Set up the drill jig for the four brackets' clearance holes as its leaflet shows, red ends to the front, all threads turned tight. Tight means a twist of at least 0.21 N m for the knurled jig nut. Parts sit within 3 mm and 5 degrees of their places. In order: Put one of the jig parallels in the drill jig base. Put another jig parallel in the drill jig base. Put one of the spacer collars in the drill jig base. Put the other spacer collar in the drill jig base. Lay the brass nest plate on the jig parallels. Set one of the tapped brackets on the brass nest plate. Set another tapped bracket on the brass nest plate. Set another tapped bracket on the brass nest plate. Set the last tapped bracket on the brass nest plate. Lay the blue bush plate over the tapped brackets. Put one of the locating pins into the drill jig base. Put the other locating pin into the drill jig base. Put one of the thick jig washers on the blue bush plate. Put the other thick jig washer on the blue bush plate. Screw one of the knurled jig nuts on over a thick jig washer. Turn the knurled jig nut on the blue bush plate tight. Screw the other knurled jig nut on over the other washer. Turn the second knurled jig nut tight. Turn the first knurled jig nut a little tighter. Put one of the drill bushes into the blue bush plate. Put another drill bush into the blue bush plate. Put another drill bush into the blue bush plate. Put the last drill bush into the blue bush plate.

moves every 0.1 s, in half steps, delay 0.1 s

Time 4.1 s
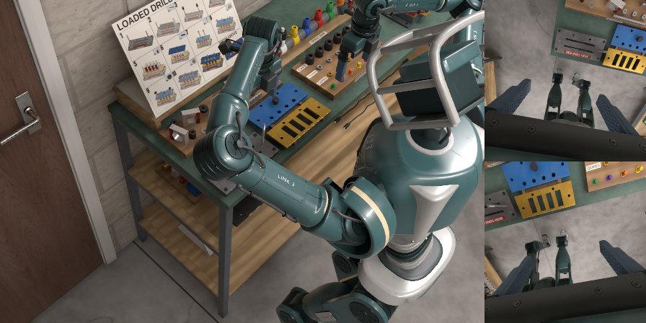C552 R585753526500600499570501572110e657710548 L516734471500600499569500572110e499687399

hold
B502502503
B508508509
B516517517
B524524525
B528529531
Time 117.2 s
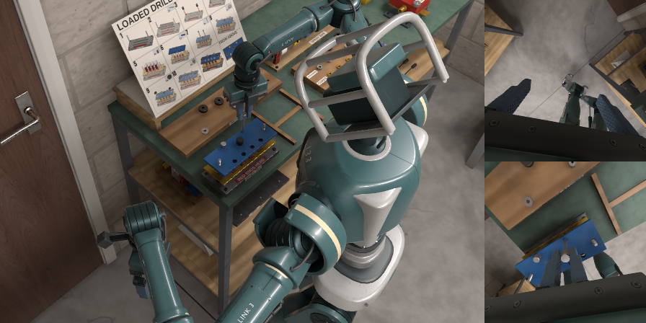C552 R512784507499600499589501545014e575719549 L462777385500600500519500598110e491736318

R500560498
R500548498
R500530500
R500516500
hold
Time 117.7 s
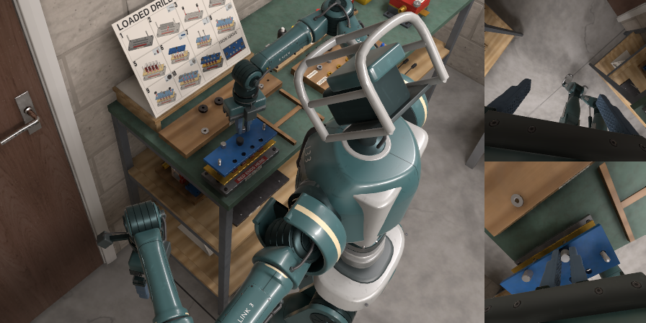C552 R512798507499600499589501545014e573726549 L462777386500600500519500598110e491736318

hold
R500502500500500500510
R500502500500500500508
hold
hold
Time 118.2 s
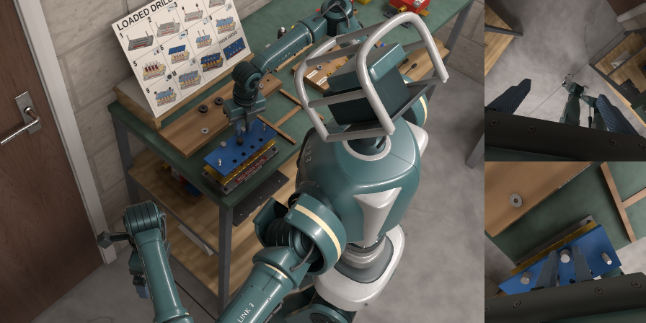C552 R512799506499600499589501545022e573726549 L462777385500600500519500598110e491736318

R500496500e496494498
R498482500e498486498
R494466503500500500513e500482498
R474460515e489482493
R449462527
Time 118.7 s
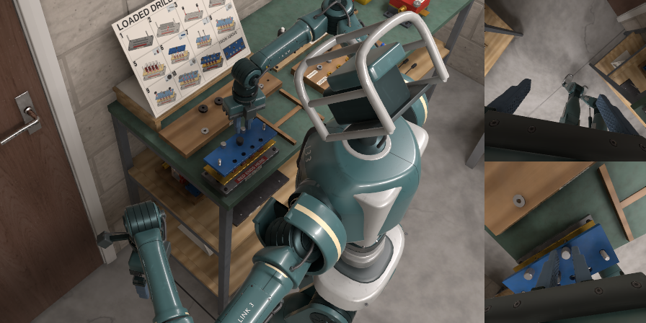C552 R512795507500600499589501545022e573724549 L462777385500600500519500598110e491735318

R432484535
R426510539
R424528538
R428538537502500500500
R443548530
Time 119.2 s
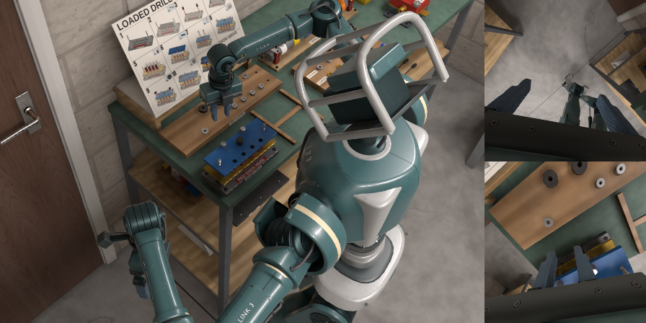C552 R494793516500600499589501545034e562725545 L462777386500600500519500598110e491736318

R458556522
R477548512
R491534505
R498516502
hold
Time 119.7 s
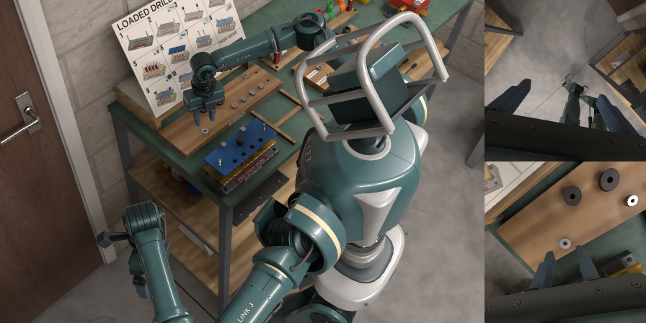C552 R484805521500600499589500545035e555732540 L462777386500600500519500598110e491736318

R500500500
hold
R500502500
R500512500
R500526498502502500500
R500538498
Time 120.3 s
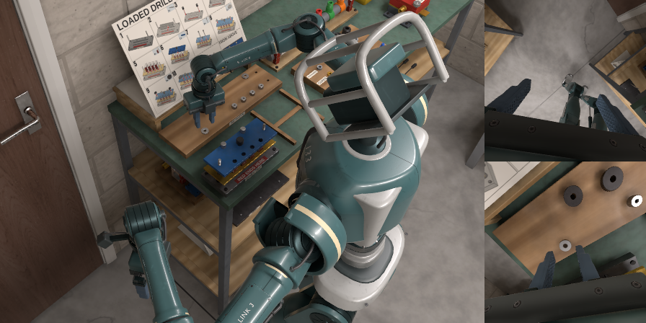C552 R484808521500600500589500545035e554733540 L462777385500600500519500598110e491736318

R500540498502500500500
R500532500
R500520500
R500510500
hold
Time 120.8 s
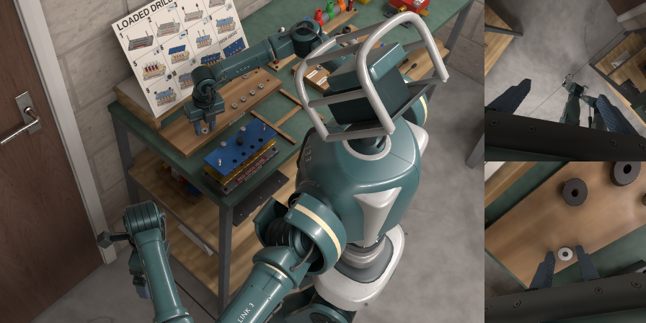C552 R484816520500600501589500545035e553737539 L462777386500600500519500598110e491736318

hold
R500500500500500500479
hold
hold
hold
hold
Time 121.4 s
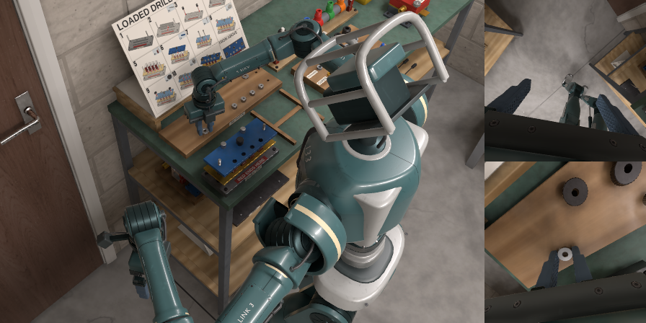C552 R484816520499600501589500545023e553737539 L462777385500600500519500598110e491736318

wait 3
R500486500e498484500
R500472500
R500454496
R503442494
R503434492
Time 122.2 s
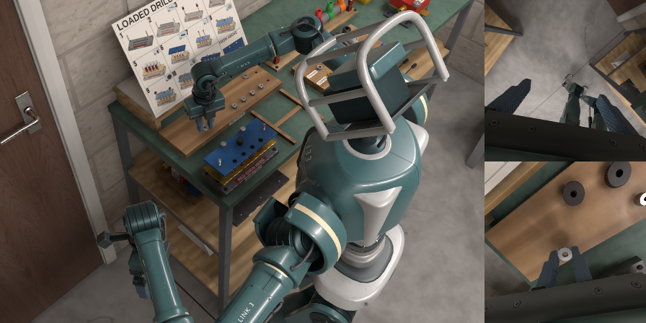C552 R484810520499600501589500545022e554733540 L462777385500600500519500598110e491735318

R503436486
R506438481
R509440473
R510446465498500500500
R510452457
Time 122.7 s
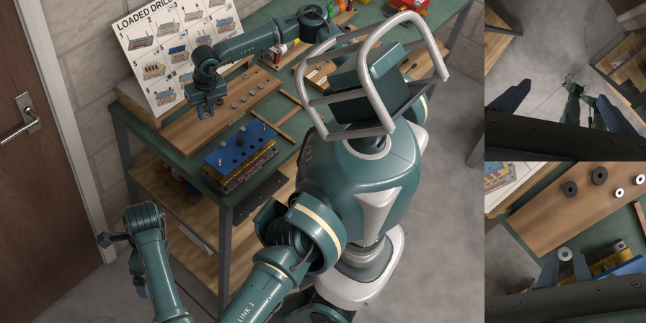C552 R486792516499600501589500545022e556724541 L462777385500600500519500598110e491735318

R513464447
R514476439
R517488435
R517494435498500500500
R517500435
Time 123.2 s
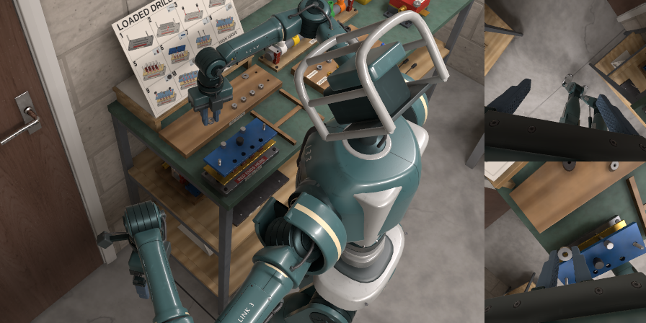C552 R490784501499600500589500545022e554719539 L462777385500600500519500598110e491735318

R517504435e480490482
R517506435
R515510435498500498500
R514516443
R511522455
